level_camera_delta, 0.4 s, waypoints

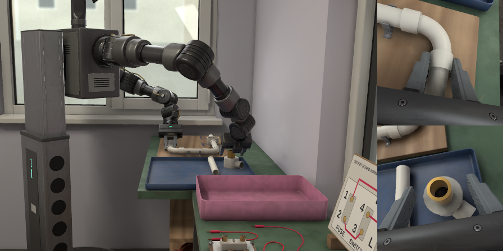R 178 374 1566, -8 66 75, 99 0 10, 73. L -76 408 1776, 3 67 -74, -100 0 -4, 29. Base. Camera 437, 0 17 99, 100 -2 0

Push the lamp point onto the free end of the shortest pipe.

R500502501503455501500 L500500499500500500471 B500500500
